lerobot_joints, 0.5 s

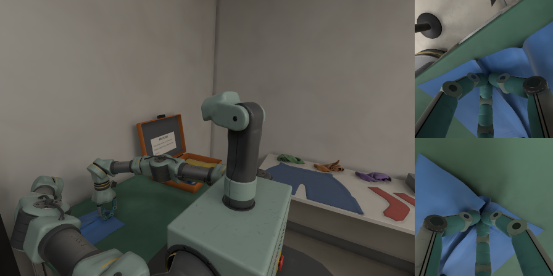R joints 89 -1 -103 28 -109 100 0, 660 -70 16, -2 0 -100, -100 3 2, 1, tips 0 -14 145, 5 1 147, -5 1 147. L joints 91 3 -113 32 -98 95 -4, 666 112 16, -1 0 -100, 100 -4 -1, 2, tips 0 16 144, 5 1 147, -5 1 147. Torso joints 329. Base. Camera -86 337 622, 48 -83 -28, -86 -51 4
{"right_j1.pos": 88.5, "right_j2.pos": -1.4, "right_j3.pos": -103.4, "right_j4.pos": 28.1, "right_j5.pos": -109.2, "right_j6.pos": 100.1, "right_j7.pos": 0.1, "right_grip.pos": 0, "right_thumb_x.pos": 0.0, "right_thumb_y.pos": -14.4, "right_thumb_z.pos": 144.8, "right_index_x.pos": 5.4, "right_index_y.pos": 1.2, "right_index_z.pos": 147.0, "right_middle_x.pos": -4.8, "right_middle_y.pos": 1.0, "right_middle_z.pos": 146.8, "left_j1.pos": 91.1, "left_j2.pos": 3.4, "left_j3.pos": -112.7, "left_j4.pos": 32.5, "left_j5.pos": -98.5, "left_j6.pos": 95.2, "left_j7.pos": -4.2, "left_grip.pos": 1, "left_thumb_x.pos": 0.0, "left_thumb_y.pos": 16.0, "left_thumb_z.pos": 144.2, "left_index_x.pos": 4.7, "left_index_y.pos": 0.8, "left_index_z.pos": 146.8, "left_middle_x.pos": -5.4, "left_middle_y.pos": 0.8, "left_middle_z.pos": 146.7, "t1.pos": 329.0, "forward.pos": 0.0, "left.pos": 0.0, "turn_left.pos": 0.0}

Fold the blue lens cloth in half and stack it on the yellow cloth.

{"right_j1.pos": 90.3, "right_j2.pos": 1.1, "right_j3.pos": -103.0, "right_j4.pos": 34.1, "right_j5.pos": -109.4, "right_j6.pos": 100.1, "right_j7.pos": 3.4, "right_grip.pos": 7, "right_thumb_x.pos": 0.0, "right_thumb_y.pos": -3.3, "right_thumb_z.pos": 139.5, "right_index_x.pos": -15.4, "right_index_y.pos": -9.1, "right_index_z.pos": 132.3, "right_middle_x.pos": 15.9, "right_middle_y.pos": -8.9, "right_middle_z.pos": 132.2, "left_j1.pos": 93.2, "left_j2.pos": 5.2, "left_j3.pos": -112.5, "left_j4.pos": 36.9, "left_j5.pos": -98.7, "left_j6.pos": 95.2, "left_j7.pos": -1.4, "left_grip.pos": 10, "left_thumb_x.pos": 0.0, "left_thumb_y.pos": 6.5, "left_thumb_z.pos": 139.4, "left_index_x.pos": -16.9, "left_index_y.pos": 10.1, "left_index_z.pos": 131.2, "left_middle_x.pos": 16.3, "left_middle_y.pos": 9.5, "left_middle_z.pos": 132.0, "t1.pos": 329.0, "forward.pos": 0.0, "left.pos": 0.0, "turn_left.pos": 0.0}
